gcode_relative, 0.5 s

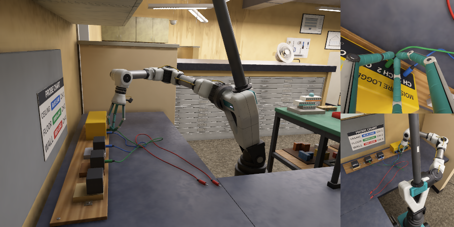R 715 -243 780, 21 9 -97, -14 99 6, 0, tips 0 -14 198, 4 0 201, -2 1 199. Base. Camera 623 1035 1223, -17 -95 -26, -99 16 3

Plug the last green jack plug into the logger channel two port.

G91 G1 X-3.7 Y-0.8 Z-1.0 A0.0 B0.0 C0.0 S35.3
M100 (middle) -0.8 0.2 1.1
